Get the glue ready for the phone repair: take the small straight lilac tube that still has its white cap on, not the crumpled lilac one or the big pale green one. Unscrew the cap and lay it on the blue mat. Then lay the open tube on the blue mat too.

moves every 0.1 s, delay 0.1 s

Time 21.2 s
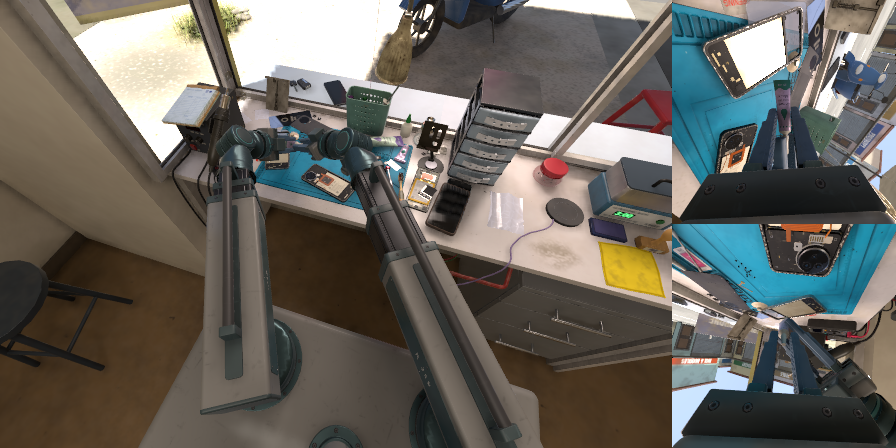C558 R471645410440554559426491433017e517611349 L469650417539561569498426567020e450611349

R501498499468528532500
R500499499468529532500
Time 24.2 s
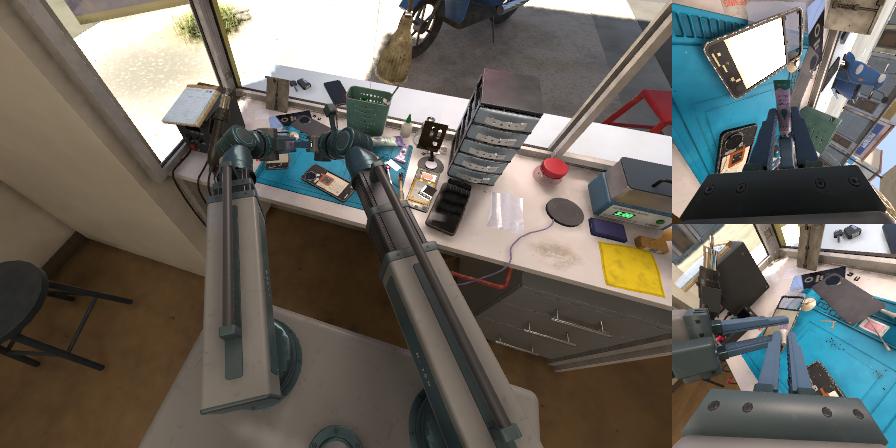C558 R472645410440554559580544541008e517611349 L469650417539561569498426567020e450611349

R502497498513489487500
R501498498525478475500
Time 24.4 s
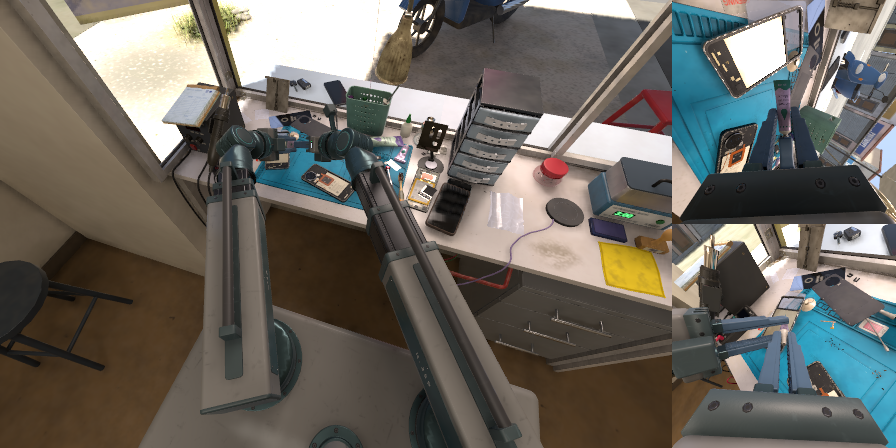C558 R472645410440553560580539545008e517611348 L469650417540561568499426567020e450611349

R501498498530473470500
R501498498531472469500
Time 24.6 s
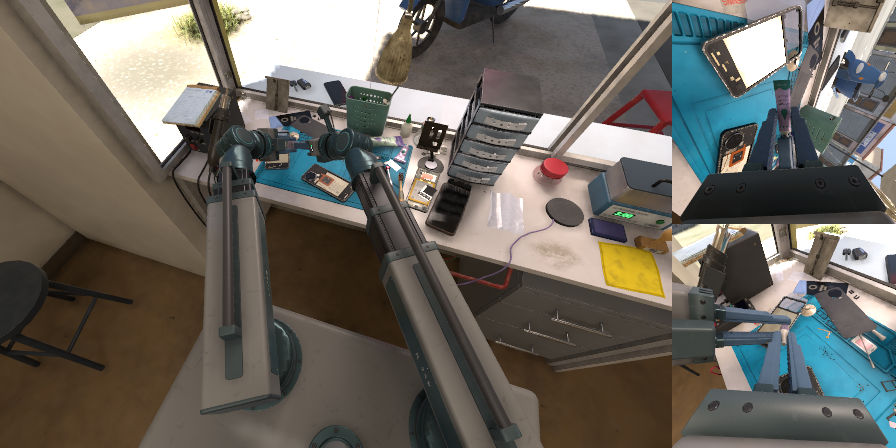C558 R472645410441554560575510565008e517611348 L469650417539561568499426567020e450611349

R501498498532472469500
R501498498531472469500
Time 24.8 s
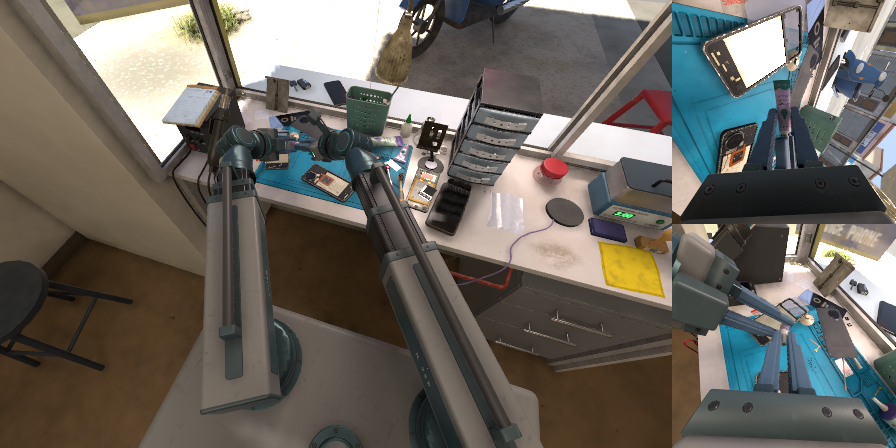C558 R472645410440554560558477578008e517611348 L469650417539561568499426567020e450611349

R501498498531472469500
R501498499531472469500
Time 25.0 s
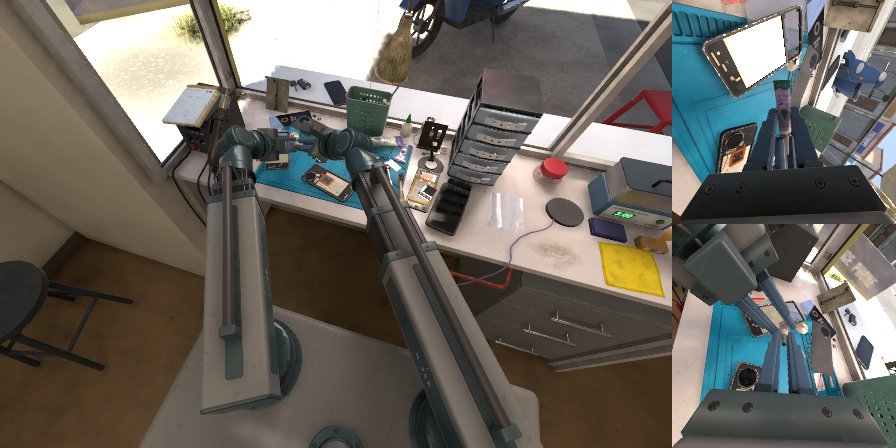C558 R472645410440554560532447579008e517611348 L469650417539561568499426567020e450611349

R501498499532472468500
R501498498532472469500
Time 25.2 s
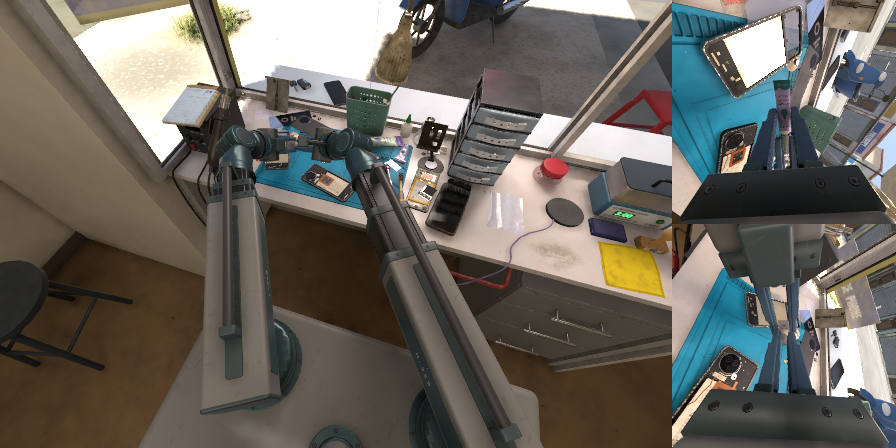C558 R472645410440554560500426567008e517611348 L469650417539561568499426567020e450611349

R501498498531472469500
R501498498531472469500
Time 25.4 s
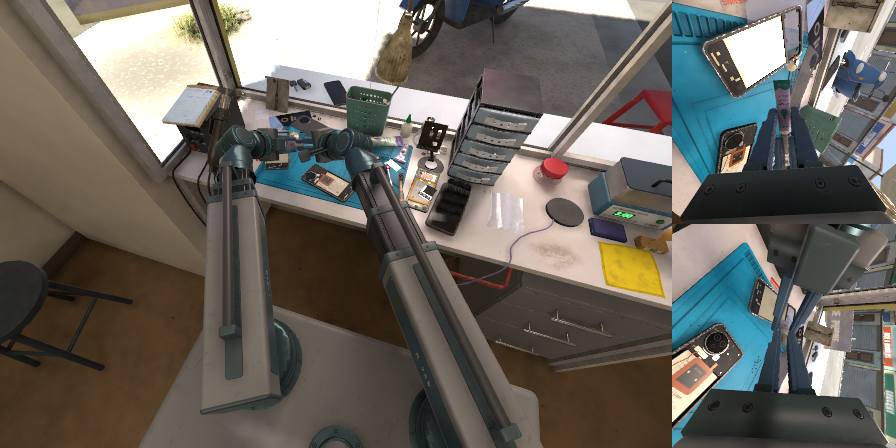C558 R472645410440553560469416544008e517611348 L469650417539561568499426567020e450611349

R501498498532472468500
R501498498531472469500
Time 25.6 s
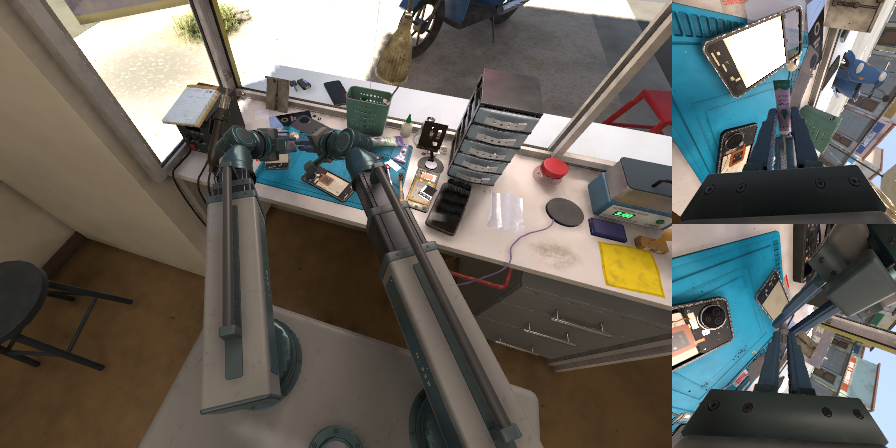C558 R472645410440553560442420514008e517611348 L469650417539561568499426567020e450611349

R501498498531472469500
R501498499531472469500
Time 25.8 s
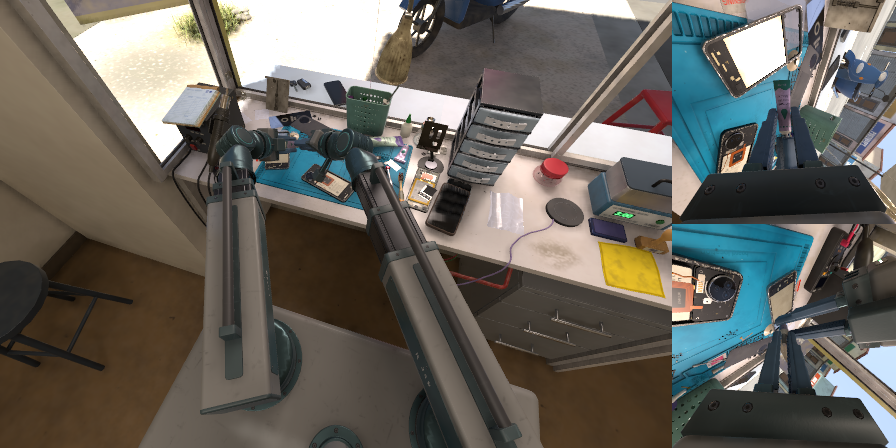C558 R472645410440553560425436483008e517611348 L469650417539561568499426567020e450611349

R501498499531472469500
R501498498531472469500
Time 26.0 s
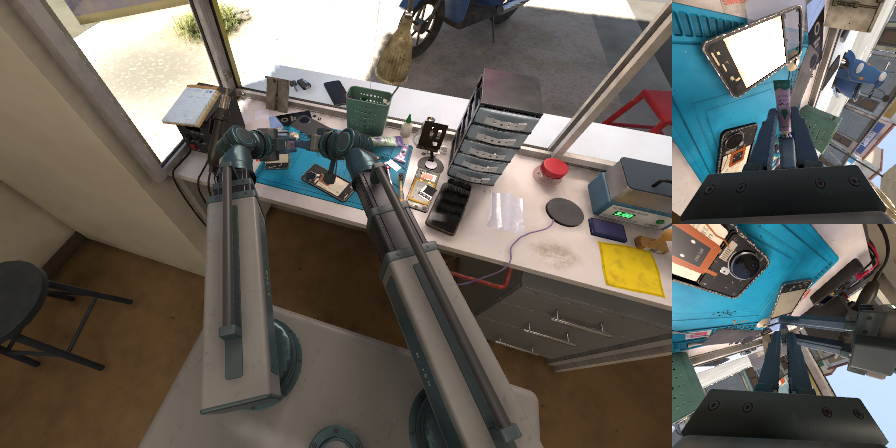C558 R472645410440553560420455460008e517611348 L469650417539561568499426567020e450611349

R501498498532472468500
R501498498531473469500
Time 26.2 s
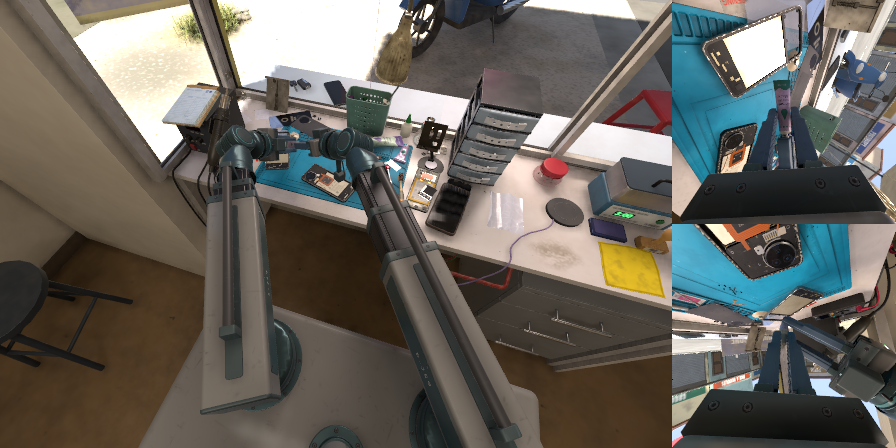C558 R472645410440553560427495431008e517611348 L469650417539561568499426567020e450611349

R500498499531473469500
R500498499529474471500
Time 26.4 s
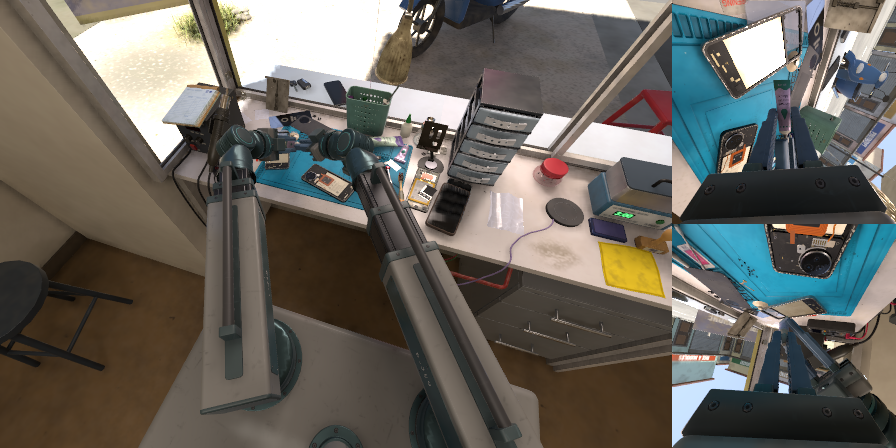C558 R472645410440553560446528421008e517611348 L469650417539562568499426567020e450611349

R500499499518484482500
R500499500506495494500
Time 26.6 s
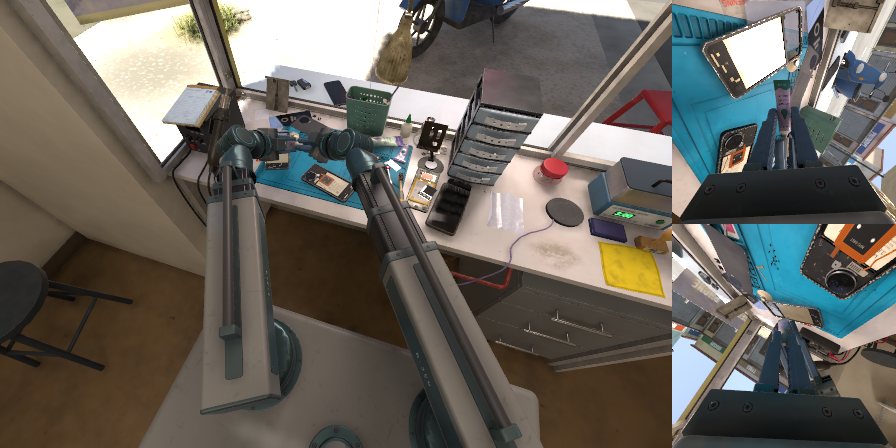C558 R472645410440553560468553421008e517611348 L469650417539562568499426567020e450611349

hold
hold
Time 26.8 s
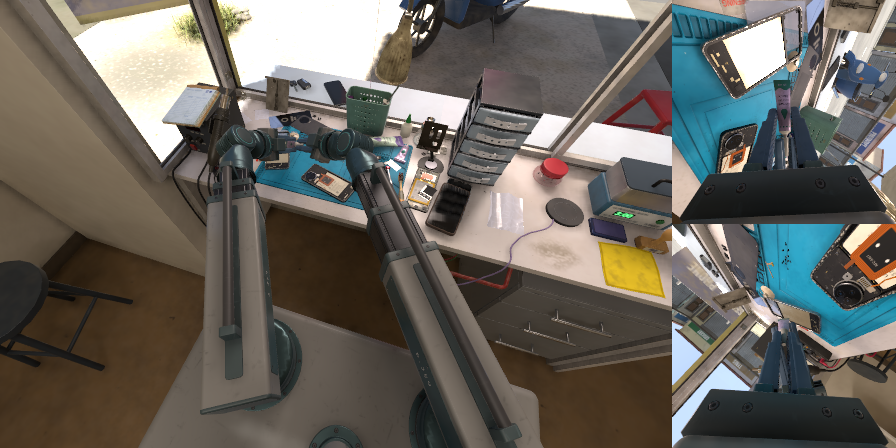C558 R472645410440553560471555422008e517611348 L469650417539562568499426567020e450611349

R503496496501501501500 L500498499501501501500
R506494492501502502500 L500498499501502502500
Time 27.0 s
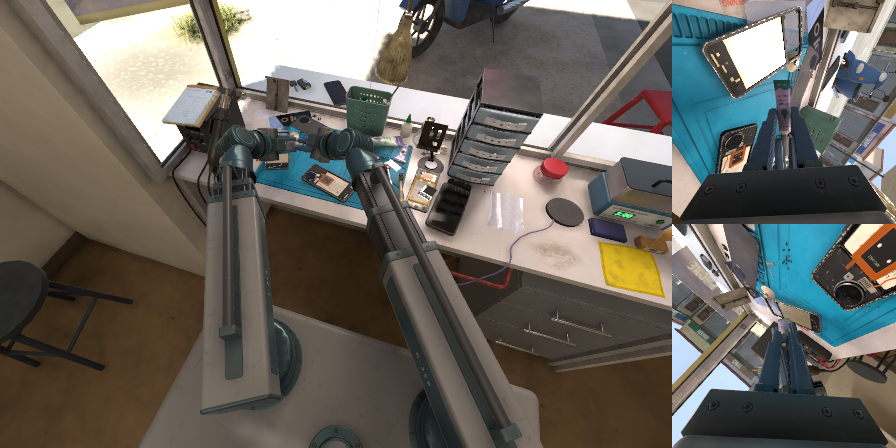C558 R472645410440553560471555422008e518611347 L469650417539562568500426567020e450611349

R508493490501502503500 L500499499502502503500
R509493490501502503500 L500499499502502503500
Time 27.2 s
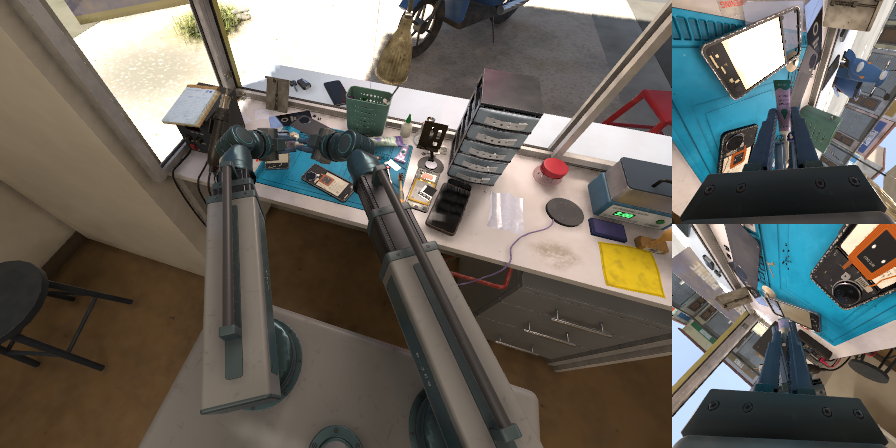C558 R473644408440551561468555423008e519611345 L469650417539562568502425566020e450611349

R509493489502503503500 L501498499502502503500
R509493489501503503500 L501499499502503503500
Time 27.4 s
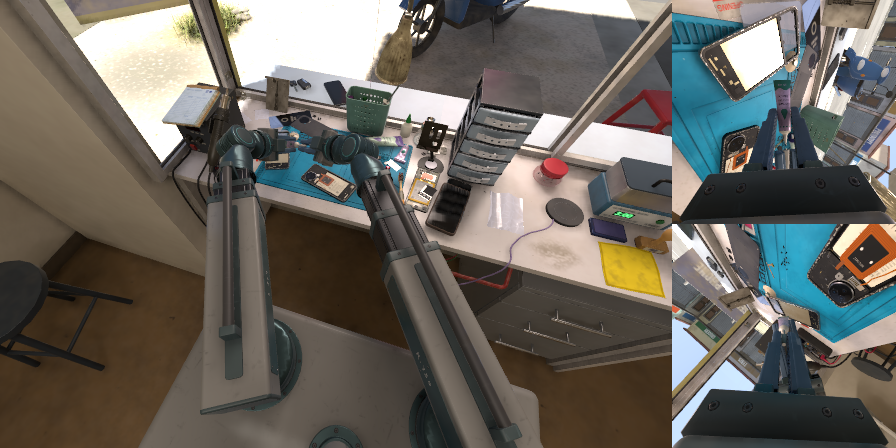C558 R475643406440550563466555424008e521611341 L469650417539562569505424565020e450611349

R509496494499502504500 L500500499502503504500
R510500500495501504500 L499501500502502506500
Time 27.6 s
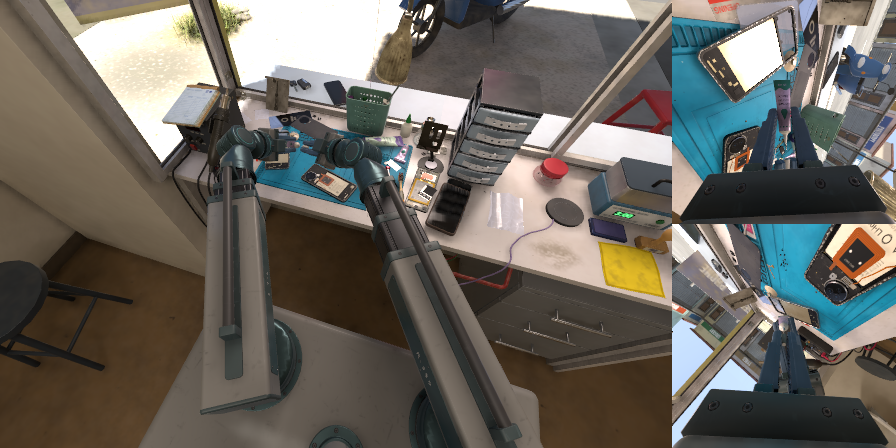C558 R477642404440548564463554425008e523611339 L469650417539562569508424564020e450611349

R512505504491501505500 L500502500503502509500
R516507506488502506500 L500504500503504512500
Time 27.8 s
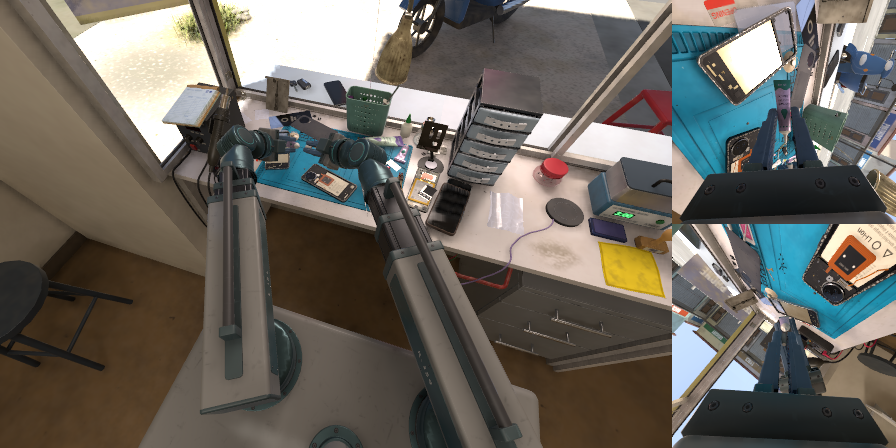C558 R480642404439549562460549423008e525611342 L469651417536563569514423563020e451611349

R519510506485503506500 L499505501503505515500
R521512506483503505500 L499505502503505516500
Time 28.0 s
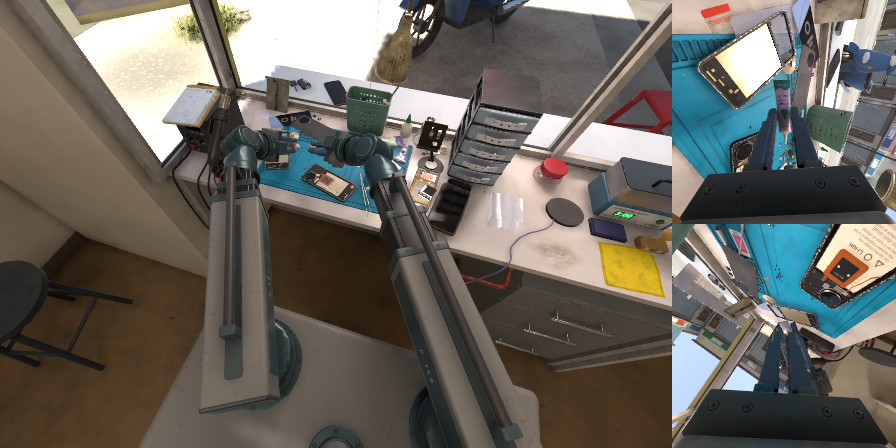C558 R483644406438552558457539419008e529611346 L469652418532565569524424560020e453611349

R521514506483503504500 L500504501503505516500
R520515506483504502500 L500505501502506516500
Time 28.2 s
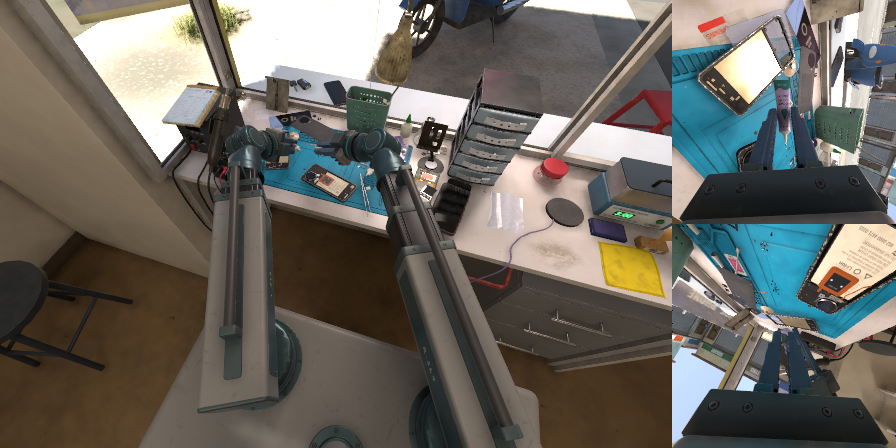C558 R488647408437557553454527416008e533611351 L468653418527567570535426557020e456611349

R519517506483504500500 L501505501501506516500
R517520505483504497500 L501505501501506516500
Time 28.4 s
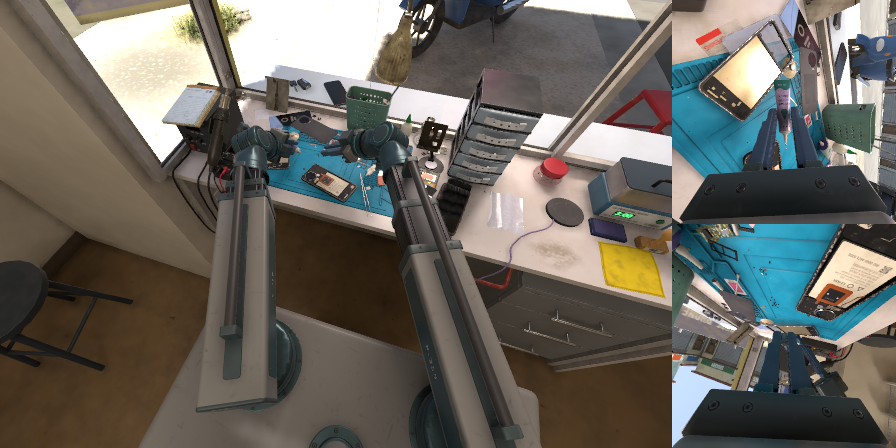C558 R492651409438563547451515414008e535611356 L468655419522569569547431555020e458611350

R514522504484504494500 L502504500500507516500
R510521502486504491500 L502504500500507516500
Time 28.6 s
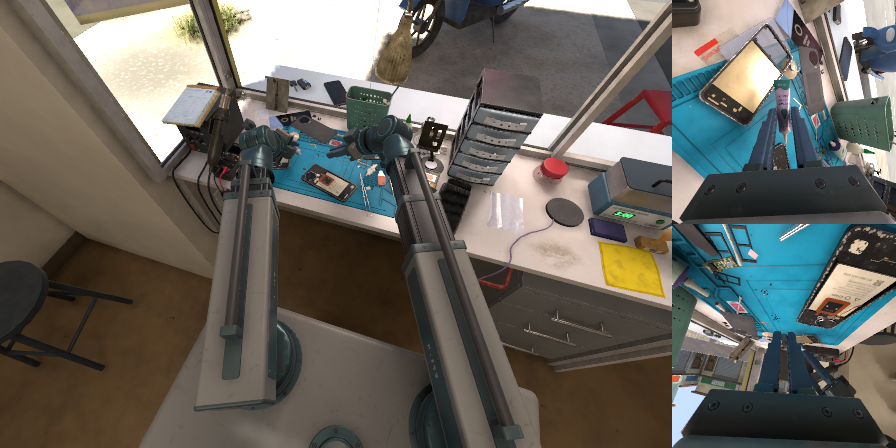C558 R496656411441571540448505415008e536611362 L469656419516571568558437552020e461611351

R506518501490502490500 L503503501500507516500
R503514500493501491500 L503501501500507515500
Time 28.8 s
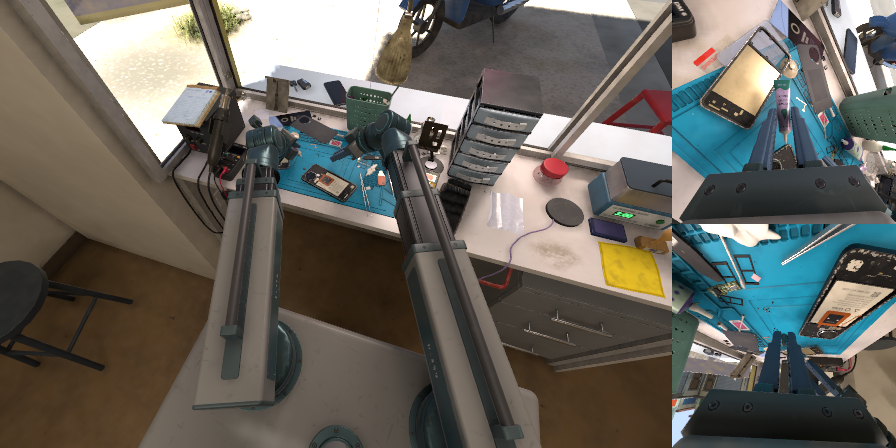C558 R498661411448578534446501416008e534611365 L469657419511573568568445548020e464611351

R501510500495500493500 L503501501500508515500
R500506499497500495512 L503500500500508515500
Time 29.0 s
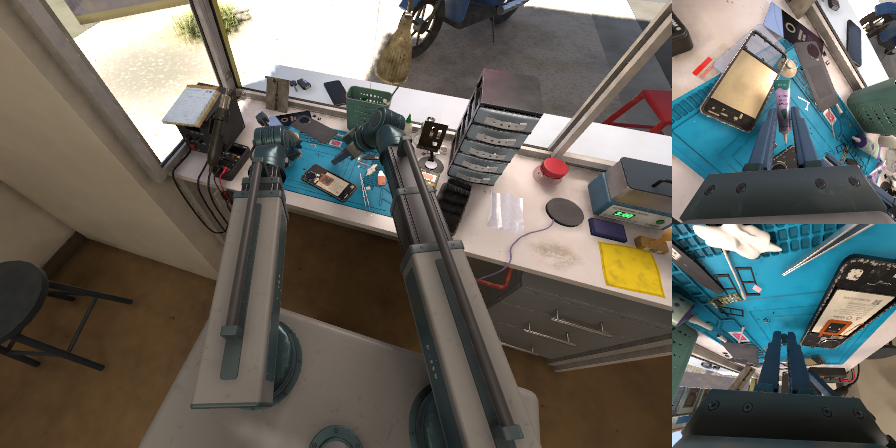C558 R498664411453583530446500416008e532611368 L470658420506574567577453544020e467611352

R500503499499500497500 L504500500500508515500
L504500500499508515500
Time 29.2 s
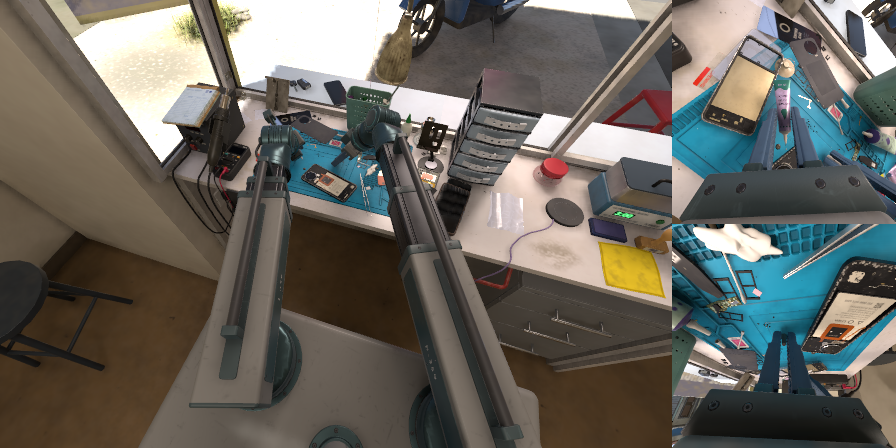C558 R498665411456585529446500416008e530611368 L471658420502574567584463539020e469611353

R500499499500500500500 L505501501498508515500
L505503501496508515500
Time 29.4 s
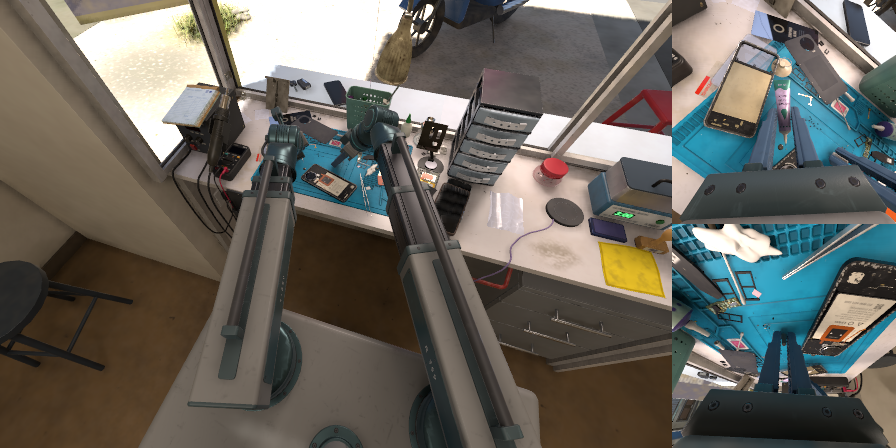C558 R498665411456585529446501416016e530611368 L472659420497575566590474534020e472611354

L504505500494508514500
L505507500492508512500
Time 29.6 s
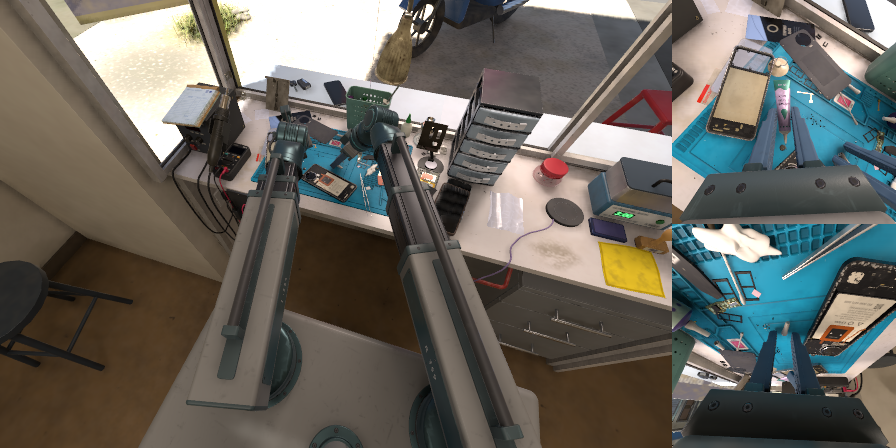C558 R498665411456585528446500416020e530611368 L473660421492577563595486529020e475611356

L504507500492506509500
L502507500492504505500
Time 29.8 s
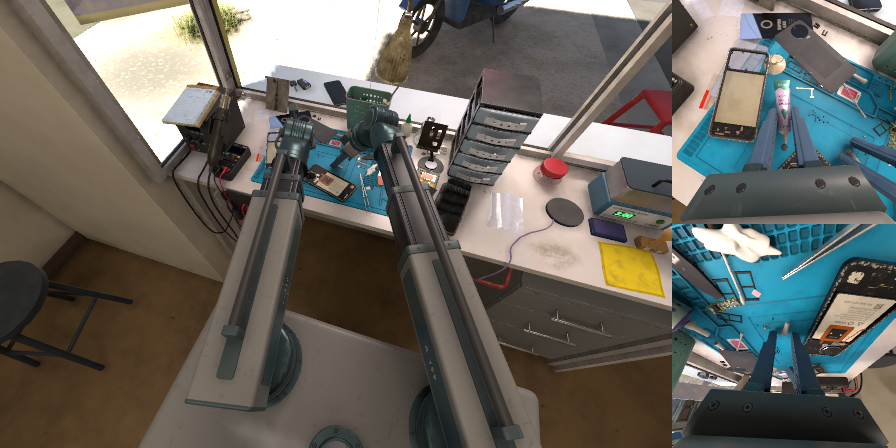C558 R498665411456585528446500416020e530611368 L474662421489580559597496524020e478611359

L501506499494502502500
L501505499495501500513
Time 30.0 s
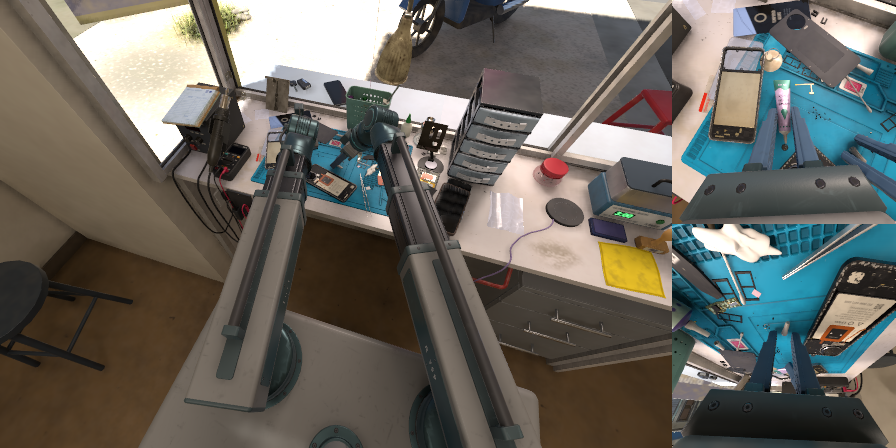C558 R498665411456585528446500416020e530611368 L474664421488583555598500522020e478611362

hold
hold
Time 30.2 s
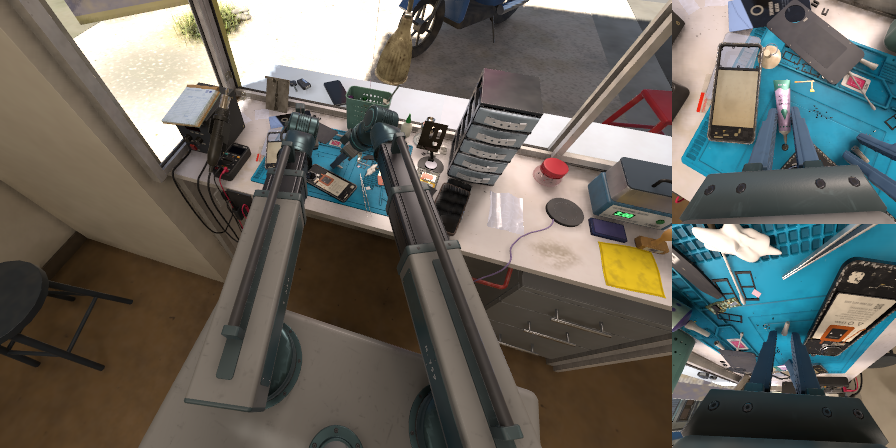C558 R498665411456585528446500416020e530611368 L474665421488585552598500521020e478611363

hold
hold
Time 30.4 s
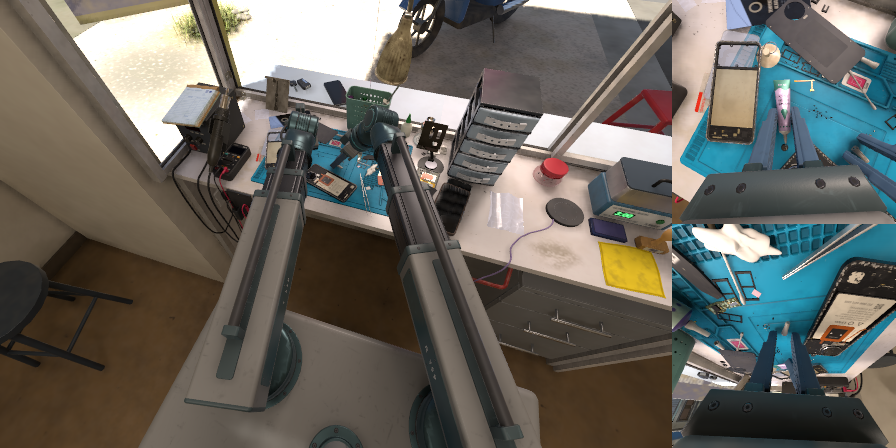C558 R498665411456585528446500416020e530611368 L474665421489585552598500521028e478611363

hold
hold
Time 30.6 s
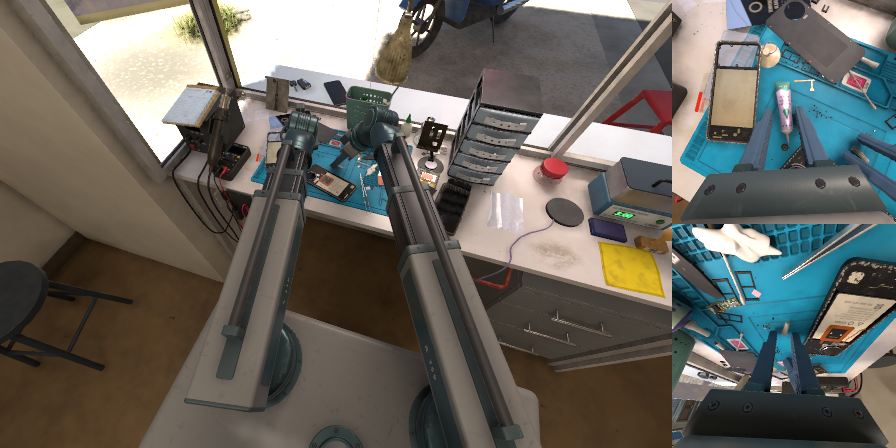C558 R498665411456585528446500416020e530611368 L474665421489585552598500521033e478611363

hold
hold
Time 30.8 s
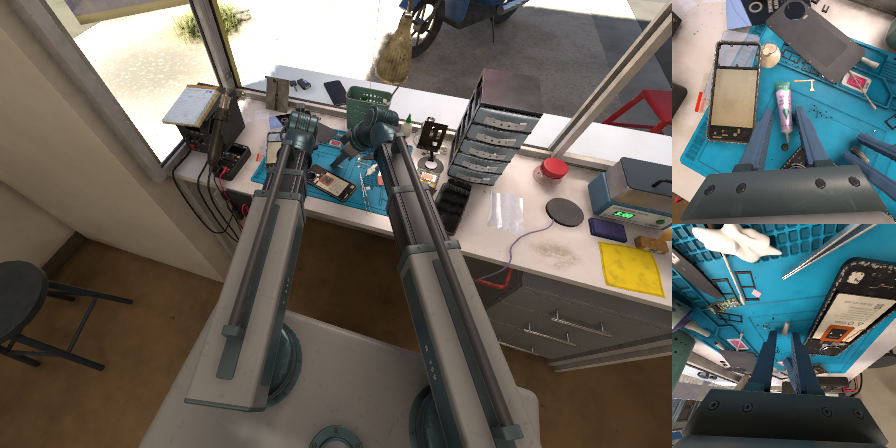C558 R498665411456585528446500416020e530611368 L474665421489585552598500521033e478611363

hold
R500495499502500503500 L500497499502500500500
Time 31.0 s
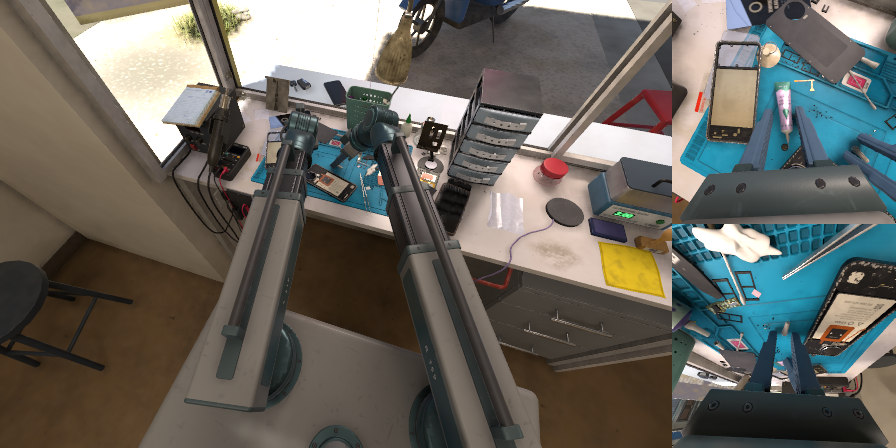C558 R498665411456585528446500416020e530611368 L474665421489585552598500521033e478611363

R500490498504500506500 L500494498504500500500
R501484497506500510500 L500491497506500501500
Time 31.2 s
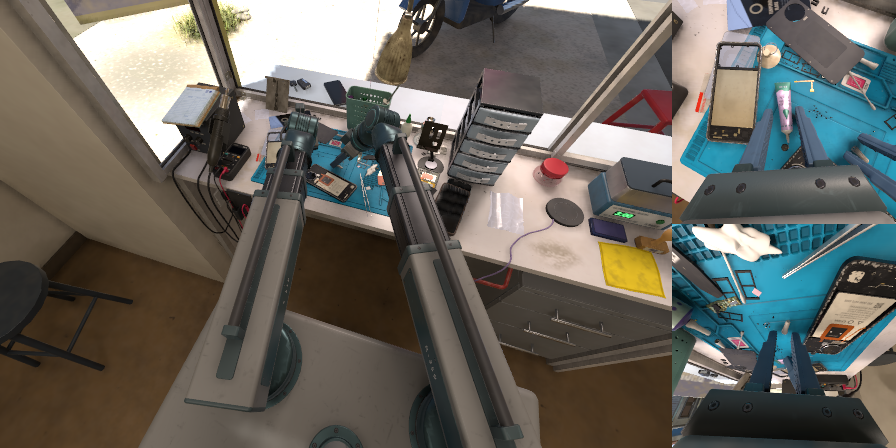C558 R498663411453583531446500416020e532611367 L474664421489583554598500521033e478611361

R502480494508500512509 L500489496507500502504
R505477482508500512500 L500488494508500502500
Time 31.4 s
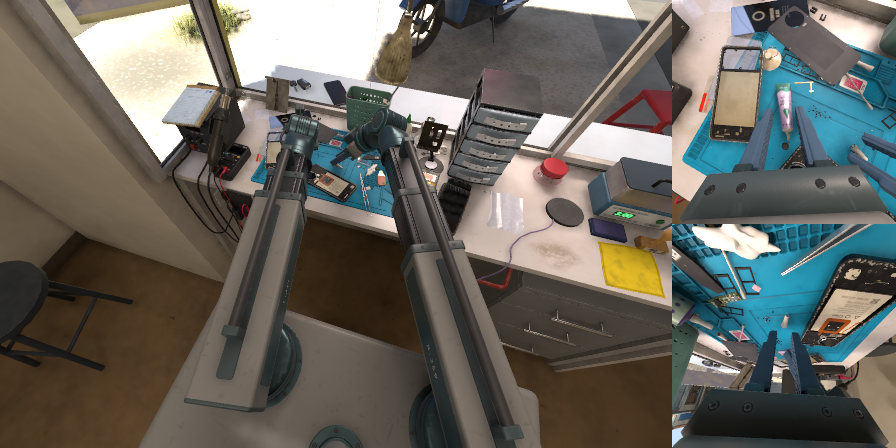C558 R499659410446576535446500416020e536611363 L474662420487580558598500521033e478611358

R508477468508500512521 L500488491508500502509
R511480459507500510500 L500490490506500501500
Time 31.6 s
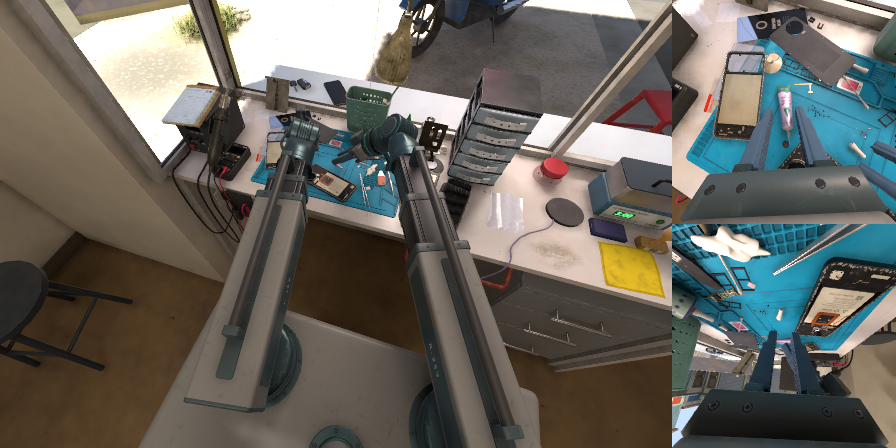C558 R500655404439569539446500416027e541611354 L474660418486576563598500521038e479611354

R512484455505500508526 L501492491505500501509
R513488455504500506500 L501493492504500501500
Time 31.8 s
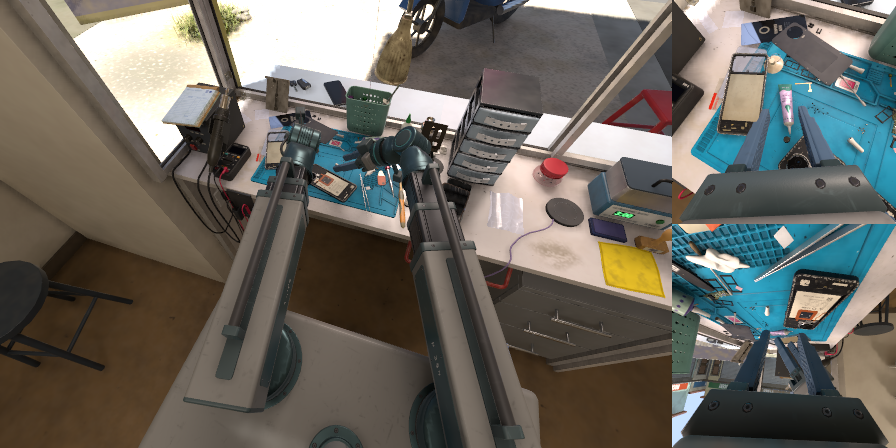C558 R503651394435563542446500416053e545611342 L474658417486574566598500521047e479611350

R512490457503500504507 L501495492503500501503
R509493465502500503500 L500496494
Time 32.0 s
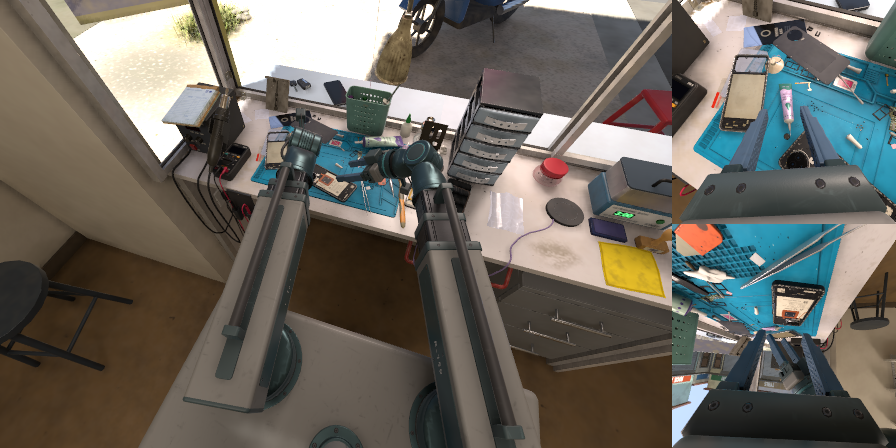C558 R506649384433560544446500416060e549611332 L474657415485572567598500521050e479611348

R507495475 L500497495501500500500
R504497487
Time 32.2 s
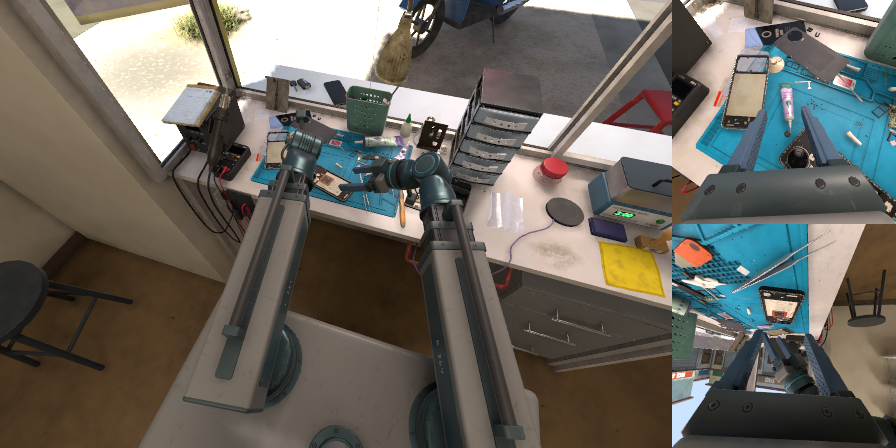C558 R508648379432559544446500416060e550611326 L474657414485572568598500521050e479611346

hold
hold
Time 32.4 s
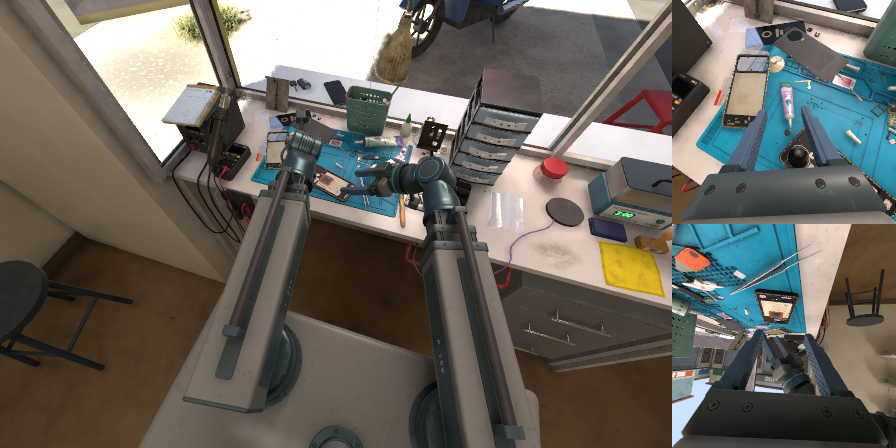C558 R508648378432558544446500416060e550611325 L474657414485572568598500521050e479611346

hold
hold
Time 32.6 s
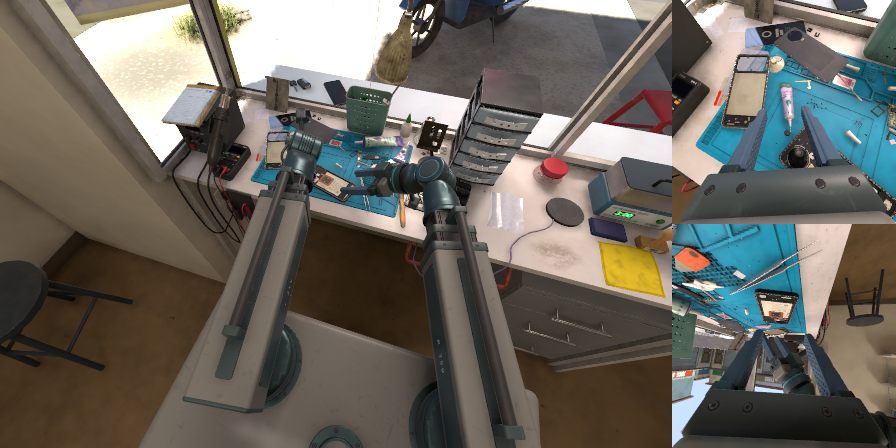C558 R508648378432559544446500416060e550611325 L474657414485572568598500521050e479611346

hold
hold
L499499499
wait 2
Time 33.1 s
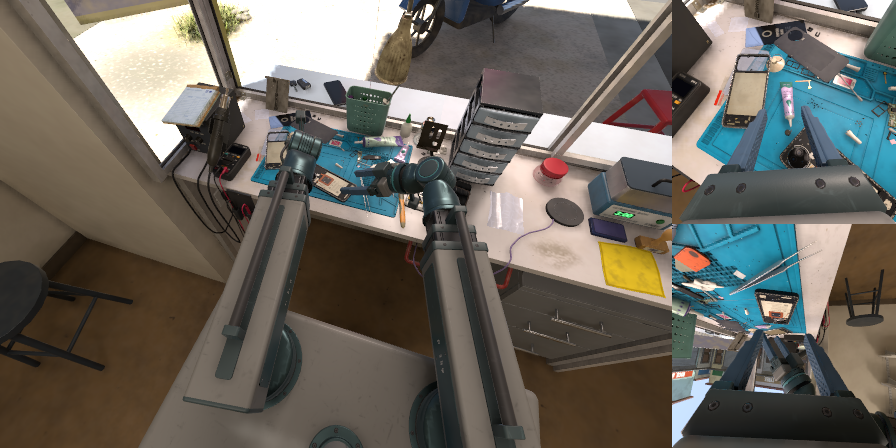C558 R508648378432559544446500416060e550611325 L474657414485572568598500521050e479611346

R500499499
hold
R500497499 L500497499
R500491499e501492500 L500491499e500492500
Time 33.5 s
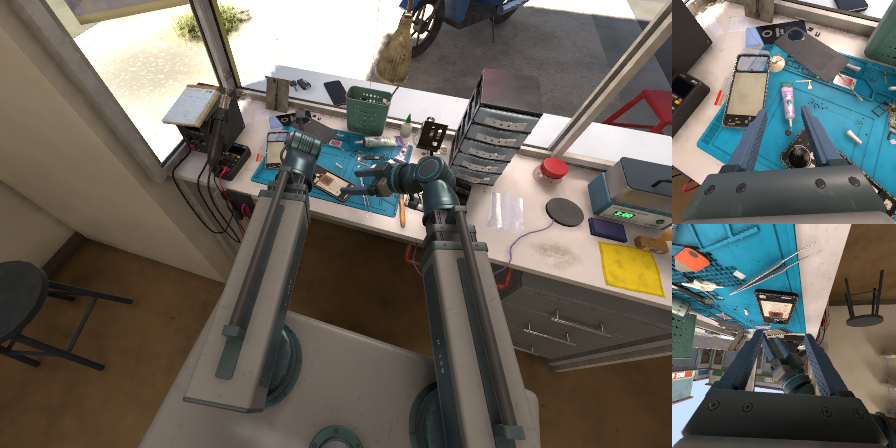C558 R508648378432559544446500416060e550611325 L474657414485572568598500521050e479611346

R500482499e501484500 L500483499e500484500
R500475499e501479499 L500475499e500479499
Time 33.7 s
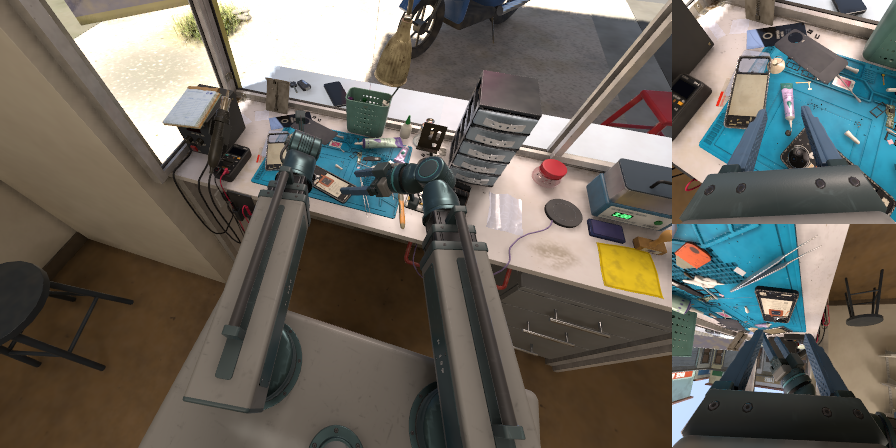C558 R508648378432559544446500416060e550611325 L474657414485572568598500521050e479611346

R500471499e502478499 L500471499e500478497
R500471499e502478499 L500471500e501478498
